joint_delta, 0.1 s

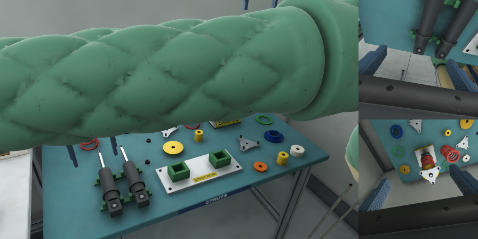R joints 85 26 -69 102 -91 109 -105, 742 7 564, 0 0 -100, 0 100 0, 110. L joints 63 86 -90 105 89 -76 25, 530 649 190, -23 -6 -97, 12 -99 3, 110. Torso joints 816. Camera -136 605 744, 79 -27 -55, -31 -95 2

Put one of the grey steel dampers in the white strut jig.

R500500500500500501500500 L506482468500484513515500
